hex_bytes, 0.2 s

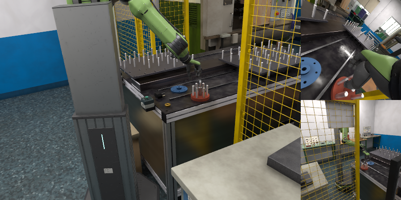R 243 612 1610, 10 99 -3, 82 -6 57, 47, tips 15 16 125, 24 77 126, 6 78 125, -10 40 64. Base. Camera 747, -3 43 90, 100 7 0

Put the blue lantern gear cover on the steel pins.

A187AA7227EF87C74C6AB800800800800800800800800800800800800800800800
